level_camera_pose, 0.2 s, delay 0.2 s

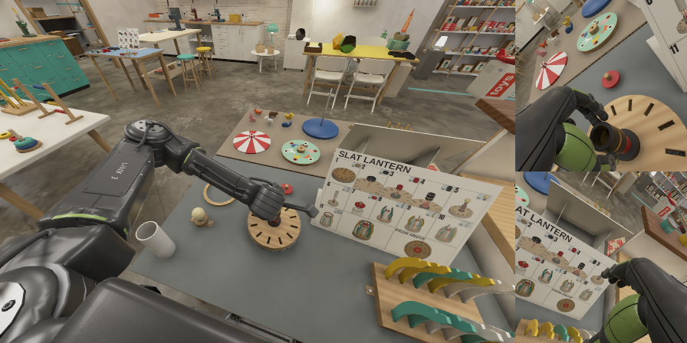R 422 221 133, 1 100 1, 53 -1 85, 96, tips 15 -12 123, 21 106 124, 4 106 125, -13 107 122, -28 104 102. L 58 509 312, 0 100 1, -24 1 -97, 43, tips 15 -18 124, 24 -76 126, 7 -76 125, -10 -40 66, -22 -39 59. Base. Head 17 46. Camera 1417, 0 72 70, 100 0 0
R606555283501600501553499585096t500500500i500500500m500500500r500500500l500500500 L514627328500600501476501403043t500500500i500500500m500500500r500500500l500500500 B500500500 E500500

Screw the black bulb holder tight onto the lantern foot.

L514627328499600501552501415037t500500501i500506500m500505500r500500499 E499500
